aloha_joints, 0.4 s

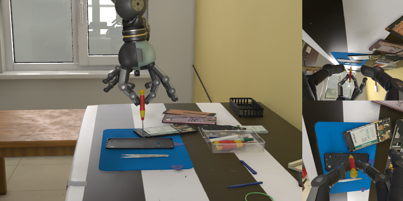R joints 103 -8 -125 116 -55 -10 -158, 349 37 807, 12 0 -99, 99 11 12, 5, tips 0 -13 144, 23 78 145, 0 10 146, -23 78 145. L joints 72 82 -114 112 -32 24 -64, 348 270 788, 0 -71 -71, 100 0 0, 29, tips 0 24 129, 23 -102 129, 0 -23 131, -23 -103 129. Torso joints 722. Base. Camera 321 -1054 1051, 4 97 -22, 100 -4 0
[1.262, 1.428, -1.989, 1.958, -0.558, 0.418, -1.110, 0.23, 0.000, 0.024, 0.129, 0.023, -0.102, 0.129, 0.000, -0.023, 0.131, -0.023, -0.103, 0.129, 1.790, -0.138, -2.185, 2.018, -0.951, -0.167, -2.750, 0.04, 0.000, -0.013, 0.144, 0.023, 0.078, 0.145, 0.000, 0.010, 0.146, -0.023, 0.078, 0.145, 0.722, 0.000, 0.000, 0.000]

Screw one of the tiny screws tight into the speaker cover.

[1.261, 1.428, -1.989, 1.958, -0.558, 0.418, -1.110, 0.23, 0.000, 0.024, 0.129, 0.023, -0.102, 0.130, 0.000, -0.023, 0.131, -0.023, -0.103, 0.129, 1.785, -0.140, -2.189, 2.012, -0.949, -0.169, -2.753, 0.00, 0.000, 0.006, 0.135, 0.023, 0.078, 0.145, 0.000, -0.019, 0.128, -0.023, 0.078, 0.145, 0.722, 0.000, 0.000, 0.000]
